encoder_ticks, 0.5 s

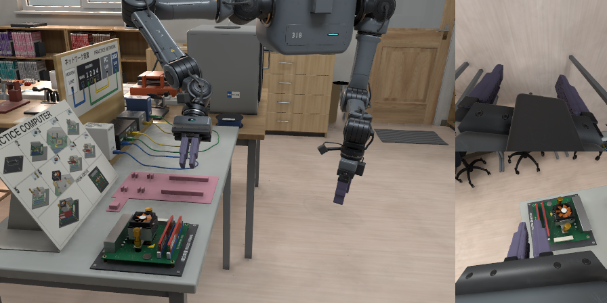R joints 13 93 -49 118 -7 -42 -71, 475 -512 972, 72 -28 -64, -36 -93 0, 13. L joints 1 -7 -28 91 -6 -91 84, 390 -17 779, 1 -12 -99, 77 -63 9, 94. Torso joints 477. Base. Camera 1375 -647 1360, -90 24 -37, 25 97 1
2196,3102,1485,3393,1967,1571,1238,13,2058,1964,1728,3078,1981,1013,3007,94,477,0,0,2048

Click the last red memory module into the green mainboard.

2204,3155,1491,3455,1929,1555,1294,84,2058,1964,1728,3078,1981,1013,3007,94,477,0,0,2048
